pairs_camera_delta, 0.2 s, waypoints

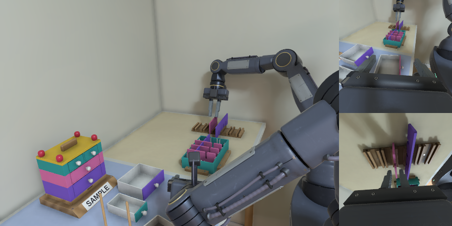R 208 6 1242, -14 99 -5, 89 10 -45, 21. L 79 182 686, 19 1 98, 98 9 -19, 110. Base. Camera 530, -6 -94 -34

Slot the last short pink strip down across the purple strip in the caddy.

R: position x=+2 y=+18 z=+7 rotation rx=-0.1 ry=+0.1 rz=-0.1 | L: position x=+0 y=+0 z=+0 | base forward=+0 left=+0 turn_left=+0.0
